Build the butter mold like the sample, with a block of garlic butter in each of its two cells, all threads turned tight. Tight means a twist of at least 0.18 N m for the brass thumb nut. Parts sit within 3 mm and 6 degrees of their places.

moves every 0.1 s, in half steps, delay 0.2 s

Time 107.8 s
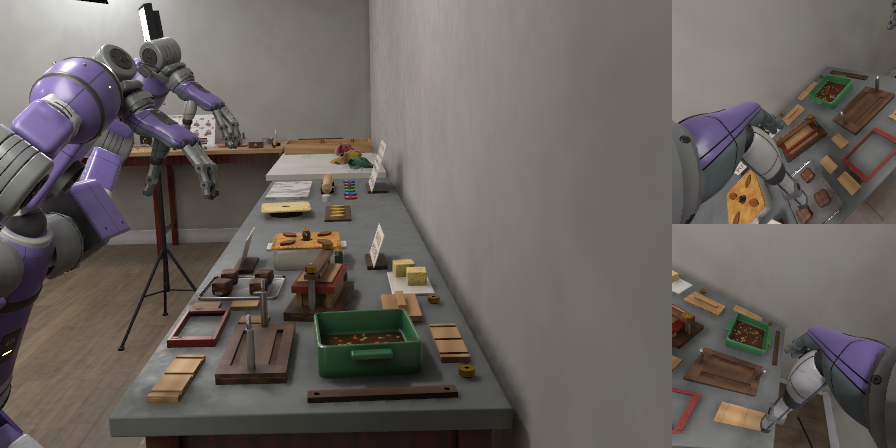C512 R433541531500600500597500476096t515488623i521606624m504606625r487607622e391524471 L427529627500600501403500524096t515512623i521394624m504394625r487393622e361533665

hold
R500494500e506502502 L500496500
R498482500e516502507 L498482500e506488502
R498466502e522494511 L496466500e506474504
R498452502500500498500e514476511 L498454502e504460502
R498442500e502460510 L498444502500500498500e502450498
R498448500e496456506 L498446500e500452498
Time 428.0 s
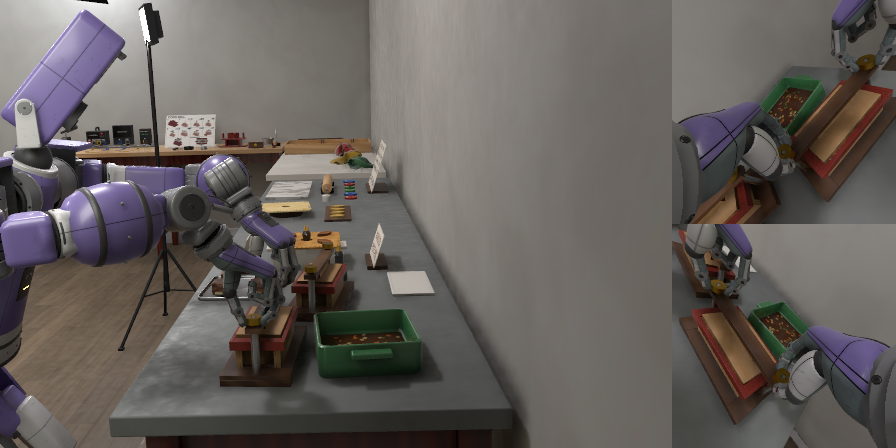C512 R463593518501600500592499539018t515530624i524563625m505562624r490543556e380548464 L467593570500600500408500539018t515470624i524437624m505436624r490458556e420556651

R500514500 L502512500500554502500
L502512500500552502500t500475490i498511496r500499500
L502512498500552502500
L502512498500552500500
L502512498500554500500t497475490
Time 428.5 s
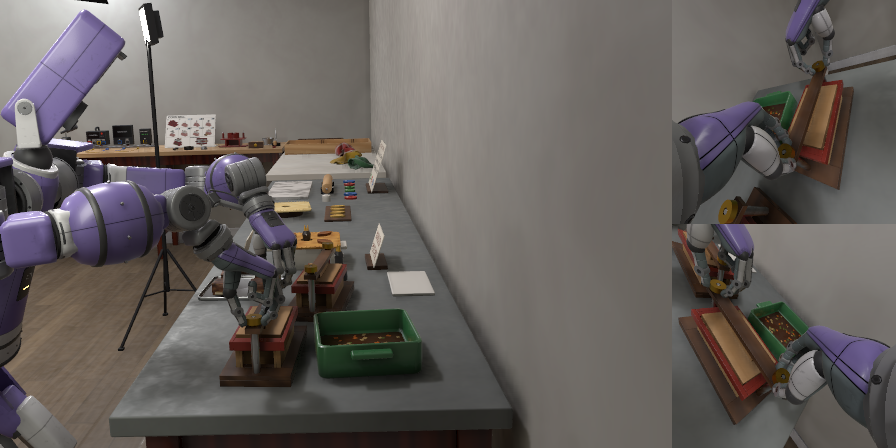C512 R463593518501600500592499539018t515530624i524563625m506562625r490543556e380548464 L467593570500600501435499576018t517470624i524436625m505437624r490458556e419558654

Rt503524491m499489495 L500512498500554502500t494475490i499512496m501508497
L498512496500546502500
R502502498500500500500 L502502498500492500500t491475491i499514496
hold
hold
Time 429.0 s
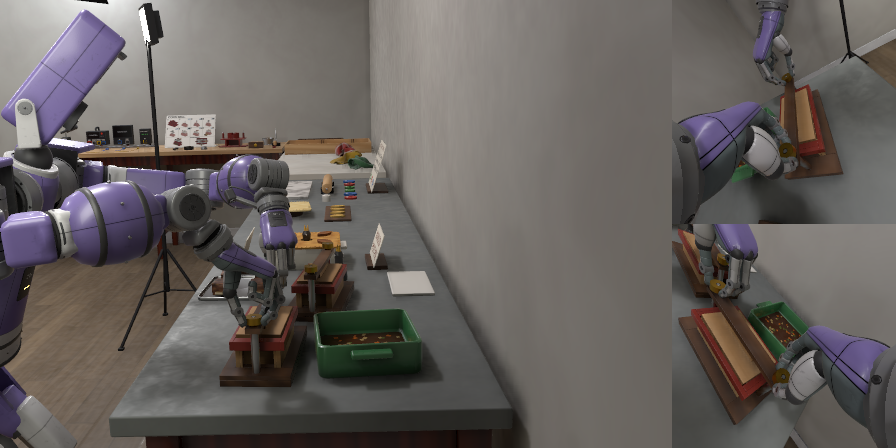C512 R463593518501600500592499539018t515529624i524563625m506562625r490543556e380548464 L468593570501600500476500597017t518469624i523435624m506439623r490457556e420559651

hold
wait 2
R502506500 L500506500t499476491m500506498
R502508500t504525491i498488496 L500508500500504500500
R502510500 L500510500500516500500
R502512498 L500510498502528500500
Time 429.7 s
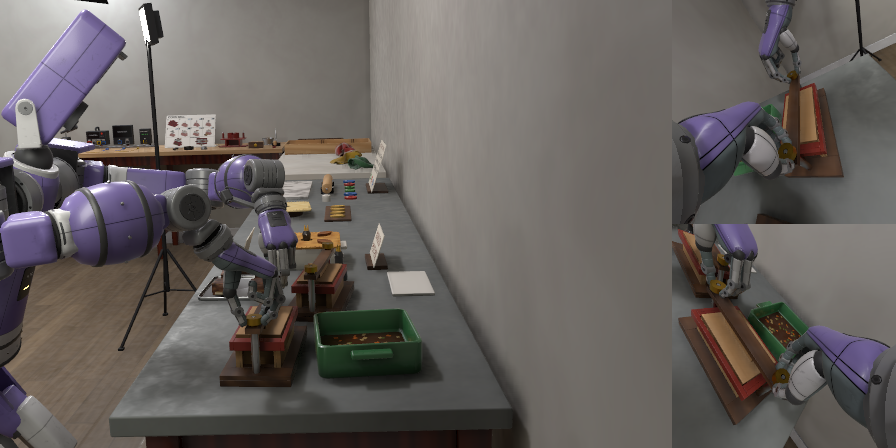C512 R463593518501600500592499539018t515529624i524563625m506562625r490543556e380548464 L467593570501600500465500594017t514469624i523435625m506439624r490457556e420559652

L500512498502536502500
L500512498502538502500
L498512500500530502500
R502502500500500500500 L502502500500490500500m500503499
hold
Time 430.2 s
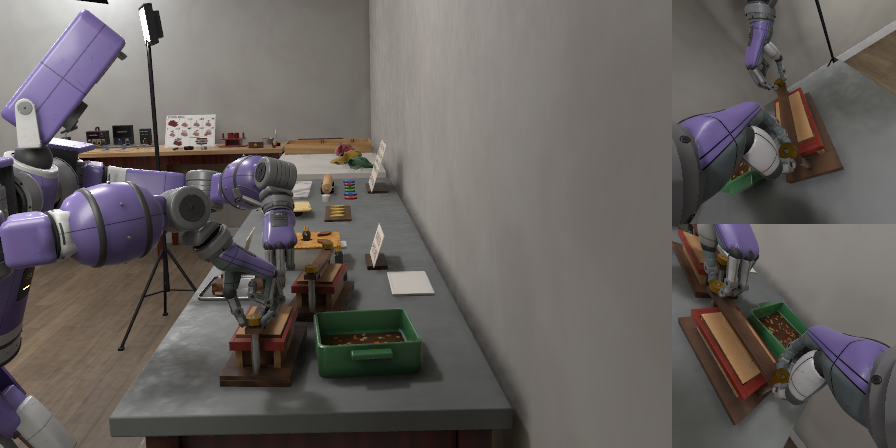C512 R463593518501600500592499539018t516529624i524563625m506562624r490543556e380548464 L468593570501600500486500599017t516470624i523435625m506440624r490457556e420560649

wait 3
Rt502516496i498493498m500494498 Lt498485495i499509497m500503499
Rt500503500i500499500m500499500 Lt499497500i500502500m500501500
Rt500499500i500501500m500501500 Lt500501500i500499500m500499500
Rt500499500i500501500m500502500 Lt500501500i500498500m500498500
Rt500499500i500502500m500502500 Lt500501499i500498500m500497500
Rt500498500i500503500m500503500 Lt499502499i500497500m500497500
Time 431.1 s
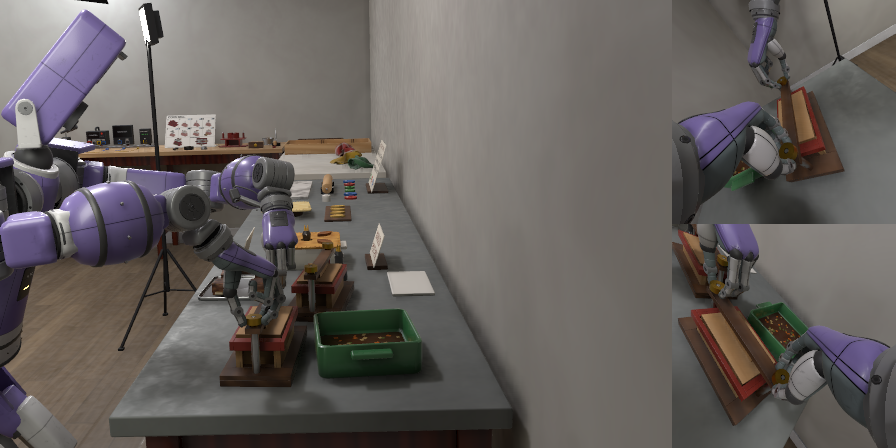C512 R463593518501600500592499539021t515527624i525564625m506563625r490543556e380548464 L468593570501600500481500598020t516471624i523434625m506439624r490457556e420560650

Rt500496500i500506500m500506500r500499503 Lt499506500i500494501m500494501r500501503
Rt500496500i499506500r500498506 Li500492501m500494501r500502506
Rt500498500i499506500r500498508 Lt500504501i500492501m500495501r500503507
Ri499502500m501502500 L500502498i500492500m500497500r500501506
Rr500500504 Li501493500r500501504
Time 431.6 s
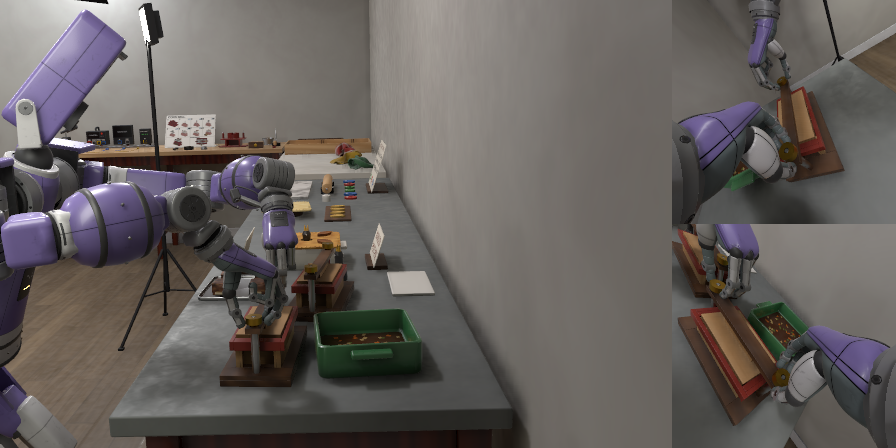C512 R463593518501600500592499539031t515523624i524569625m506569625r490542558e380548464 L468593570501600500482500598030t515476624i523431625m506433625r490458559e420560650

Ri500499500
R500492498r500500502 L500494500r500500502
R500470498 L500472500
R498452496 L498452504i500502501
R490440490 L492440512i500506501
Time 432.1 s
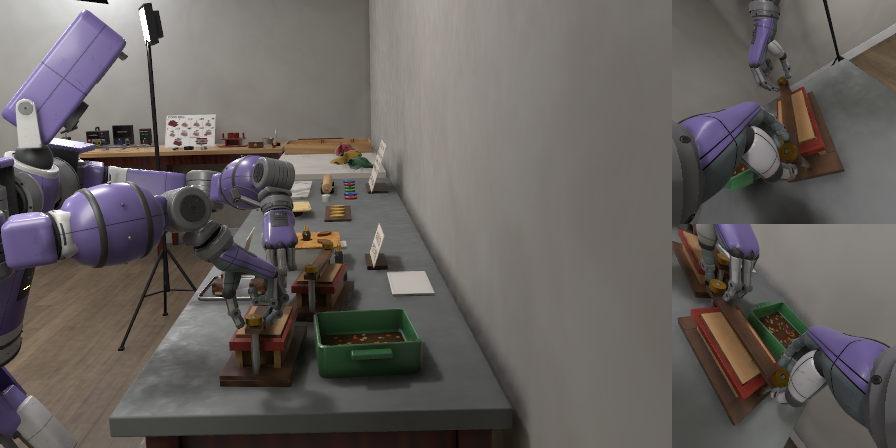C512 R463593518501600500592499539033t515523624i524571625m507571625r490541565e380548464 L468593570501600500482500598037t515478625i524423625m506430625r490460565e420560650

R481436475 L481436525i500507500
R466426457 L466426543
R460430450 L460428550e486464551
R468444459 L466444543
R481468475 L479468525
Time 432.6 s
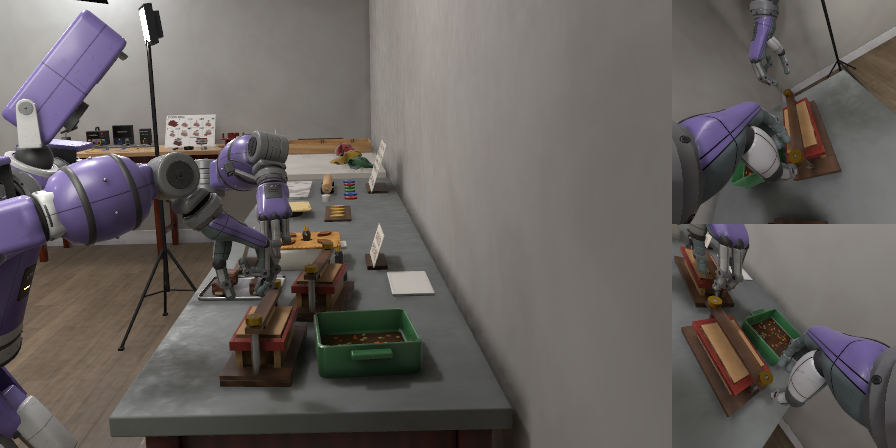C512 R460578513501600500592499539033t515523624i524571625m507571625r490540566e376545462 L464578575501600500482500598034t515478625i524428626m506430625r490460566e420553654

R494488488 L492488512
R498496494
hold
R498498500 L500500500
hold
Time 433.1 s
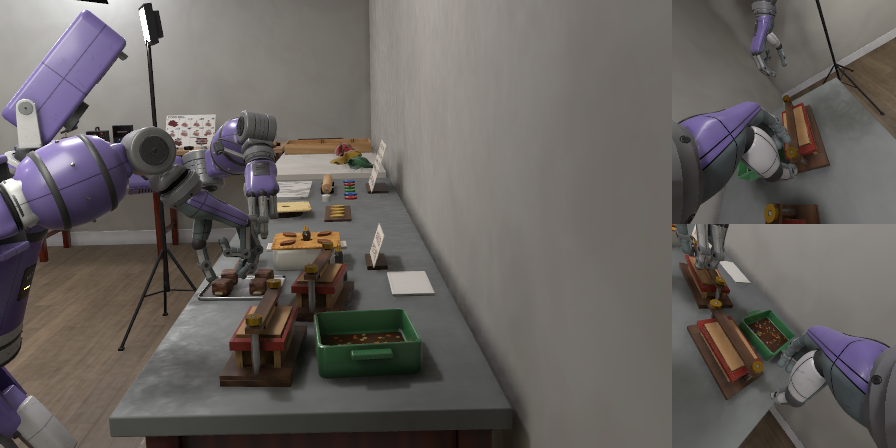C512 R455570506501600500592499539033t515523624i524571625m507571625r490540566e371544460 L459570581501600500481500598034t515478625i524429625m506430625r490460566e417549661

hold
L500500500
hold
hold
hold
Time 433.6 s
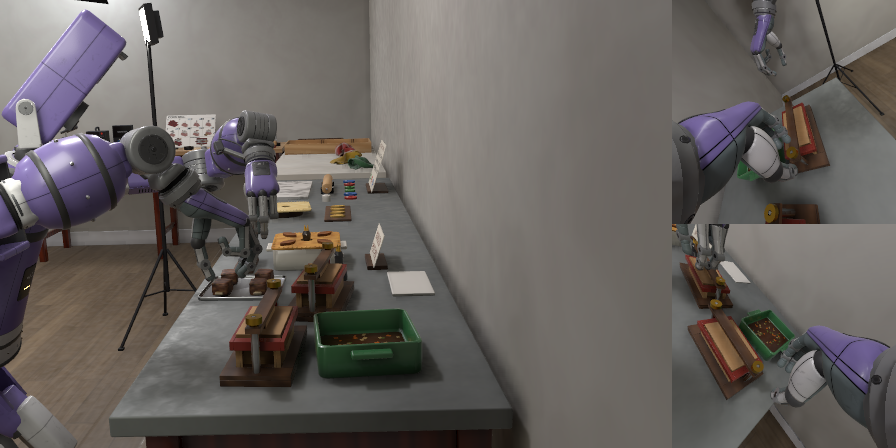C512 R455569506501600500592499539033t515523624i524571625m507571625r490540566e371544460 L459569581501600500482500598034t515478625i524429625m506430625r490460566e417549661

hold
hold
hold
hold
hold
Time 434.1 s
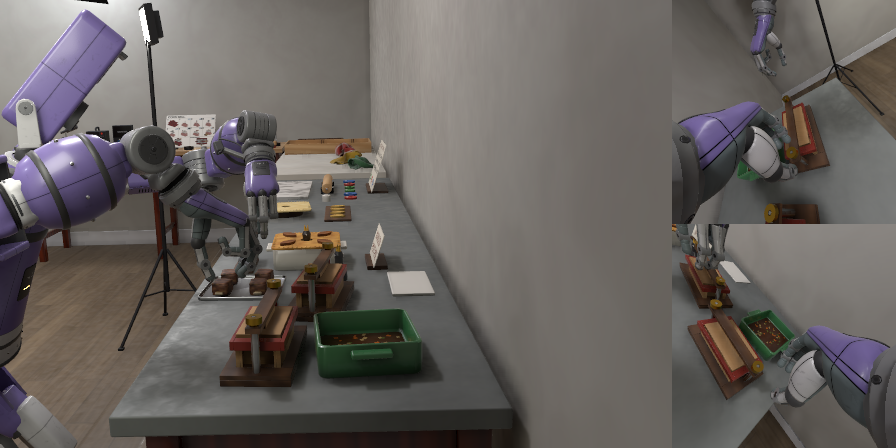C512 R455569506501600500592499539033t515523624i524571625m507571625r490540566e371544460 L459569581501600500482500598034t515478625i524429625m506430625r490460566e417549661

done
